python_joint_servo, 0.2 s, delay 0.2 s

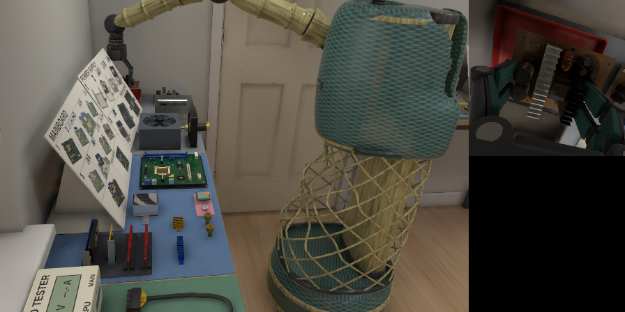R joints 112 11 -11 49 6 -64 69, 980 -451 109, -2 0 -100, -100 -7 2, 88. Torso joints 580. Base. Camera 663 1335 638, -12 -88 -45, -99 9 7
arm.servo_j([1.955, 0.187, -0.187, 0.850, 0.112, -1.118, 1.207])
arm.gripper.move(0.088)
torso.move(0.580)
base.move(0.000, 0.000, 0.000)

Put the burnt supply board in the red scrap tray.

arm.servo_j([1.907, 0.187, -0.179, 0.806, 0.119, -1.104, 1.211])
arm.gripper.move(0.080)
